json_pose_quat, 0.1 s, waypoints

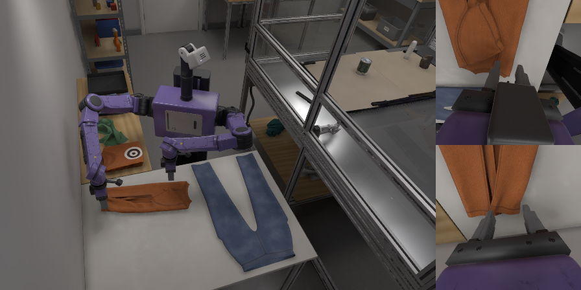R 564 -298 53, 0 0 -100, 90 43 0, 60. L 385 -15 93, 0 0 -100, -97 -25 0, 35. Base. Camera 1378 251 1329, -71 -3 -70, -12 99 7
{"right": {"position": [0.564, -0.298, 0.053], "rotation": [0.001, 0.533, 0.846, -0.002], "gripper": 0.060}, "left": {"position": [0.385, -0.015, 0.093], "rotation": [0.001, 0.791, -0.611, -0.001], "gripper": 0.035}, "base": [0.000, 0.000, 0.000]}

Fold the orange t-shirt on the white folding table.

{"right": {"position": [0.573, -0.294, 0.055], "rotation": [0.002, 0.534, 0.846, 0.001]}, "left": {"position": [0.392, -0.001, 0.100], "rotation": [-0.001, 0.772, -0.635, -0.002]}, "base": [0.001, 0.000, 0.001]}
